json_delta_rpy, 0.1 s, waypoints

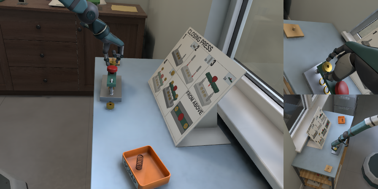R 695 -4 98, 0 0 -100, 100 -3 0, 19, tips 7 21 125, 23 67 126, 7 44 71. Camera 287 -837 502, 49 71 -51, 85 -51 10

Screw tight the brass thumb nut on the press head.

{"arm": {"position": {"x": 0.1, "y": 0.0, "z": 1.0}, "rotation": {"roll": -0.2, "pitch": 0.0, "yaw": -0.2}, "grip": 0.04, "thumb": {"thumb_x": -6.1, "thumb_y": 12.3, "thumb_z": 0.1}, "index": {"index_x": 6.6, "index_y": -11.4, "index_z": -0.9}, "middle": {"middle_x": 0.0, "middle_y": 0.0, "middle_z": -0.8}}}
